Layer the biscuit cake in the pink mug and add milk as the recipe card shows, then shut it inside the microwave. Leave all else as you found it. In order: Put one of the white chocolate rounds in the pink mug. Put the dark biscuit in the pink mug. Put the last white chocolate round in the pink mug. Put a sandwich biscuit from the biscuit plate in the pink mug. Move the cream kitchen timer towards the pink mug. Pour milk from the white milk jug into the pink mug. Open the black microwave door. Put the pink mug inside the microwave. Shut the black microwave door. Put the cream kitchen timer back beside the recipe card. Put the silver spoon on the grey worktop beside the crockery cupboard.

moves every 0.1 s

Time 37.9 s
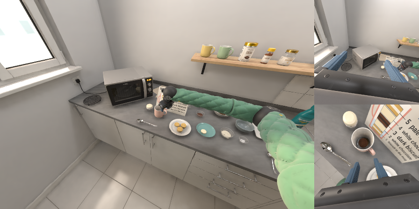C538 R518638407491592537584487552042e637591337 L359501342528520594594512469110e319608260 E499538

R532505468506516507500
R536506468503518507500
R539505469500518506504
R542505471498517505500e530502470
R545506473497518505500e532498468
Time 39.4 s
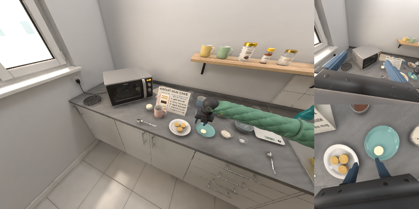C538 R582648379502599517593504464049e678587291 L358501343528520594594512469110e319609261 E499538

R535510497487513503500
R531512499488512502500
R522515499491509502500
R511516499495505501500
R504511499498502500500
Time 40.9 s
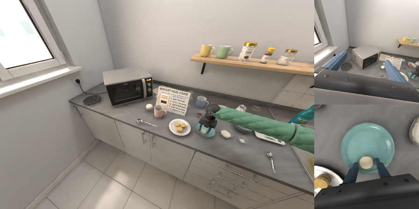C538 R593668378500600500586500448049e678591287 L358501343528521594594512469110e319608261 E499538

hold
hold
R500499499500500500497
hold
hold
R501498499501500500497
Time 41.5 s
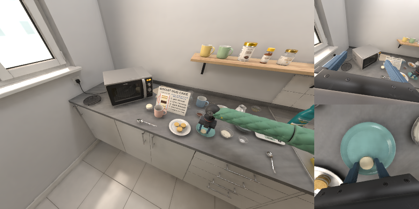C538 R593669379500600500586500448046e678592288 L358501343528520594594512469110e319608261 E499538

hold
R501499499500500500497
hold
R501499499500500500497
hold
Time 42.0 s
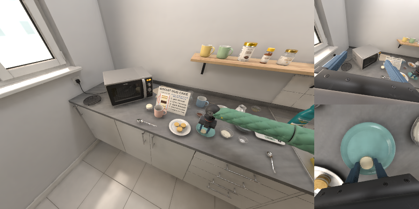C538 R593669379500600500586500448040e678592288 L358501343528520594594512469110e319608261 E499538

hold
hold
hold
R501499499500500500497
hold
R501500500
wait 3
R501487499
R500472500502499500500
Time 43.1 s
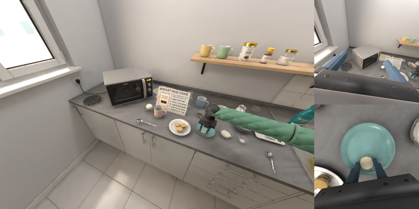C538 R593668379500600500586500448039e678591288 L358501343528521594594512469110e319608261 E499538

R498458502507498499500
R495453505512497498500
R486457510515496497500
R475464517517496497500
R462478522517495498500e485508525
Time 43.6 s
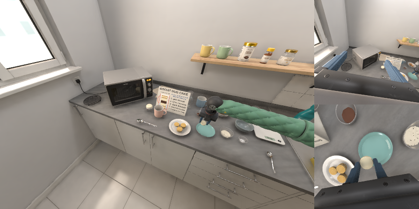C538 R587647384503598521589507454039e679587289 L358500343528520594594512469110e318608261 E499538

R455488526516495499500e480513531
R450493526514495500500
R449493525512494501500
R450492524509494502500
R451490523506495502500
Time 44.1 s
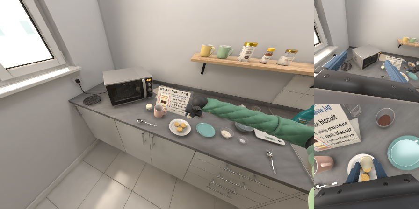C538 R564643396501591541592515464039e667595304 L358501343528521594594512469110e319608260 E499538

R450488523504494502500e464511540
R452487523502494501500e464506540
R452486524501494501500e461505540
R453486524499495501500e459505539
R453486524496495501500e454502540
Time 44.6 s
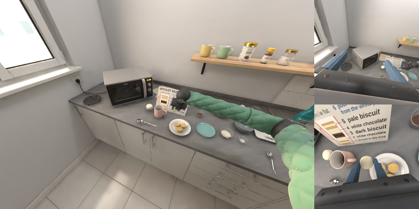C538 R536637410494589545595519475039e649598324 L359501343528521594594512469110e319608260 E499538

R454487523492495500500e450497542
R456490522488495498500e446495542
R458494522485495497500
R462499520484495496500
R468506518483495496500
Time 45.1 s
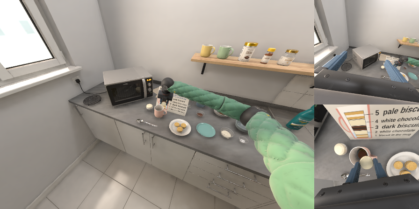C538 R514634422495597523598510481039e624595344 L359501342528521594594512469110e319608260 E499538

R478514513483496496500
R486520508485497496500
R493519504490498497500
R498515501495499498500
R501508499
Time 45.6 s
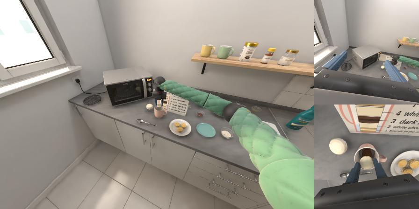C538 R506643427500600500599500484039e608596350 L360501342528521594594512469110e320608260 E499538

hold
hold
hold
R501507499
R501515499
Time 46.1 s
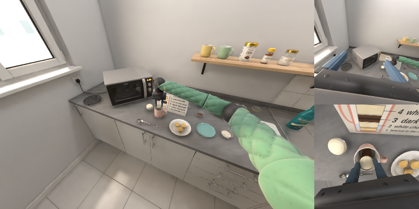C538 R506645427500600500599500484039e608597351 L359501342528520594594512469110e320608260 E499538

R502520498
R502520499
R502520499
R501520499
R501515499
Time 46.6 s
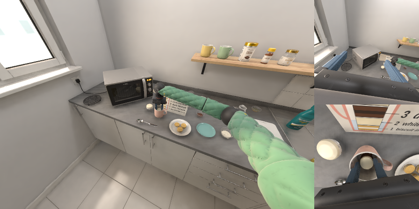C538 R506656427500600500599500484039e607602349 L359501342528520594594512469110e319608260 E499538

R501511499500500500506
R501504499
hold
hold
R501498498500500501497
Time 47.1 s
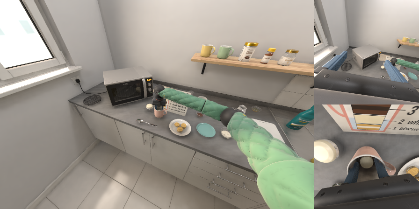C538 R506659427500600500599500484044e607603349 L359501342528520594594512469110e319608260 E499538

hold
hold
hold
R501499499501500500497
hold
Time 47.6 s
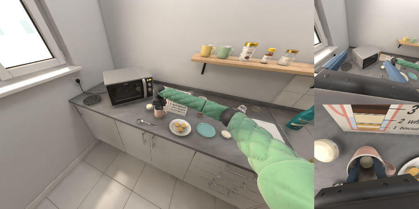C538 R506659427500600500599500484038e607603348 L359501342528520594594512469110e319608260 E499538

R501498499500500500497
hold
hold
R501499499
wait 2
R501498499500500500497
hold
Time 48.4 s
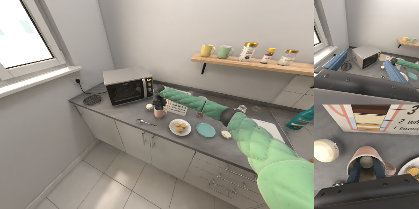C538 R506659427500600500599500484035e607603349 L359501342528520594594512469110e319608260 E499538

hold
hold
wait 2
R501485498
R501471498
R501457499502500500500
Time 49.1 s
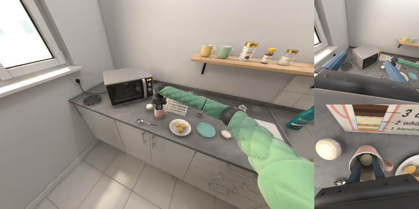C538 R506656427500600500599500485032e608601349 L359501342528521594594512469110e319608260 E499538

R503455498504500501505
R506459495509500503500
R511473491514500504509
R519484485517499504500
R525492480517499504504
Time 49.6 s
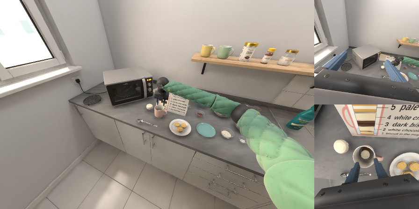C538 R511637424496598519599507486041e620596346 L360501342528520594594512469110e320608260 E499538

R533498474515499503500
R538501469512500502504
R543503466506500500500
R544505466501499498503
R545506468496499497500
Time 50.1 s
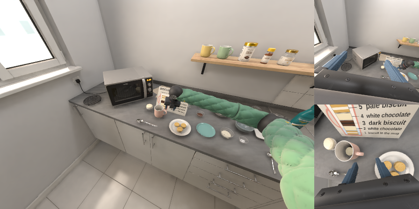C538 R529638409494593535599511488052e644597329 L359501342528520594594512469110e319608260 E499538

R546509468491500497500
R544511471486500497500
R541513473483499496500
R535516478482499497500e511495491
R529519482482500498500
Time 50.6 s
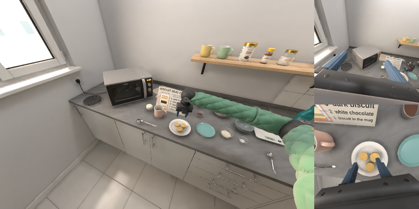C538 R550645394499599513599503488052e657594318 L359501343528520594594512469110e319608261 E499538

R520520488487500499500
R510518493492500499500
R504510497
hold
R501499499
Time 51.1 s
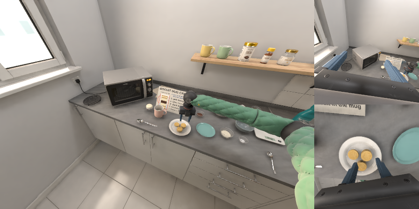C538 R555652391500600500599500488052e658595316 L359501343528521594594512469110e319608260 E499538

hold
hold
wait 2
R501499500
hold
hold
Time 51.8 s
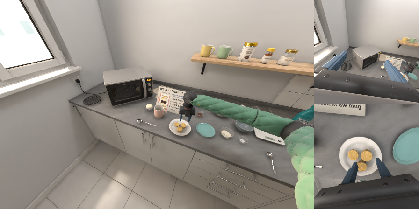C538 R555652391500600500599500488052e658595316 L359501343528520594594512469110e319608260 E499538

hold
R501510499
R501522500
R501526500
R501521499
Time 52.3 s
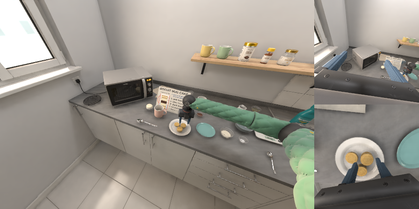C538 R555661392500600500599500488052e657598316 L359501343528521594594512469110e319608260 E499538

R501518499
R501515499
R501509499
R501502499
hold
R501498499500500500497
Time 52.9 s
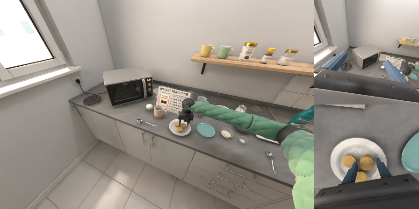C538 R555666392500600500599500488052e656601315 L359501342528520594594512469110e319608260 E499538

hold
hold
R501499499500500500497
hold
R501499499500500500497
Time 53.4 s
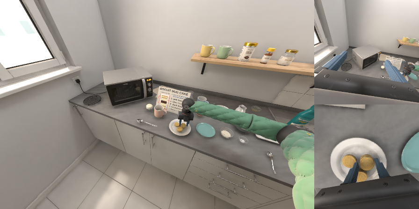C538 R555666392500600500599500488046e656601316 L359501343528520594594512469110e319608260 E499538

hold
R501499499500500501497
hold
R501499499500500500497
hold
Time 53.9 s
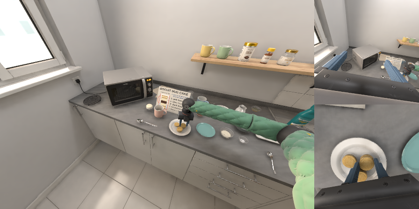C538 R555666392500600500599500488042e656601315 L359501343528520594594512469110e319608260 E499538

R501499499
hold
hold
R501486499
R500473500502500500500
R497462502507500501500
